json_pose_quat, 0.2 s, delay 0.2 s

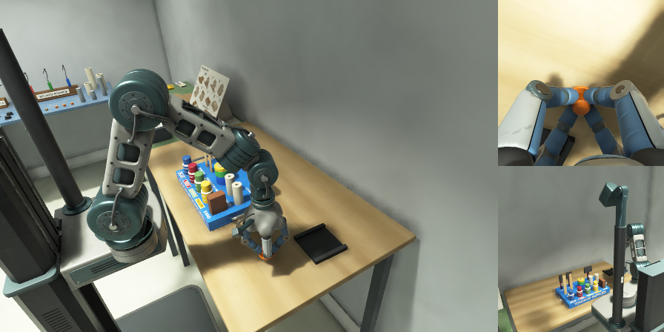R 392 -274 51, 0 0 -100, 42 91 0, 18, tips 0 -18 156, 18 0 156, 0 19 157, -18 0 156. Base. Camera 132 -776 676, 35 77 -53, 88 -46 -8
{"arm": {"position": [0.392, -0.274, 0.051], "rotation": [0.002, -0.213, -0.977, 0.000], "gripper": 0.018, "thumb": [0.000, -0.018, 0.156], "index": [0.018, 0.000, 0.156], "middle": [0.000, 0.019, 0.157], "ring": [-0.018, 0.000, 0.156]}, "base": [0.000, 0.000, 0.000]}

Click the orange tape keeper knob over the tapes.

{"arm": {"position": [0.391, -0.274, 0.061], "rotation": [0.004, -0.213, -0.977, 0.000], "gripper": 0.003, "thumb": [0.000, 0.002, 0.144], "index": [-0.013, 0.000, 0.135], "middle": [0.000, -0.014, 0.134], "ring": [0.013, 0.000, 0.135]}}
